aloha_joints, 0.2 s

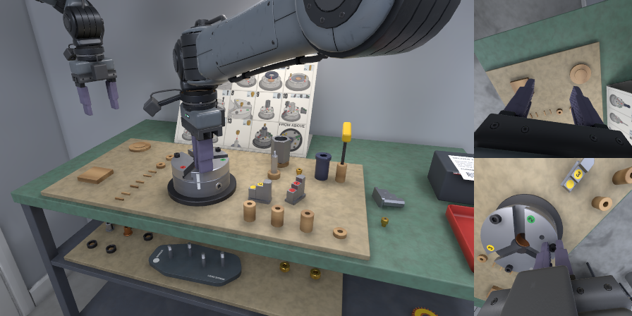R joints -12 12 -52 98 13 -81 82, 207 -24 99, -1 0 -100, -67 -74 0, 12. L joints 18 56 -50 101 -68 -37 0, 330 331 159, 0 0 -100, 91 -40 0, 62. Torso joints 786. Base. Camera -302 -285 382, 85 31 -43, 33 -94 -2
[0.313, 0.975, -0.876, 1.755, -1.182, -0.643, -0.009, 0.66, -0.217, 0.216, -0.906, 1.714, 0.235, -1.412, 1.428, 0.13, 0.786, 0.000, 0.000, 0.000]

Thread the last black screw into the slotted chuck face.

[0.314, 0.975, -0.876, 1.755, -1.182, -0.644, -0.008, 0.66, -0.234, 0.177, -0.925, 1.695, 0.496, -1.391, 1.678, 0.00, 0.786, 0.000, 0.000, 0.000]
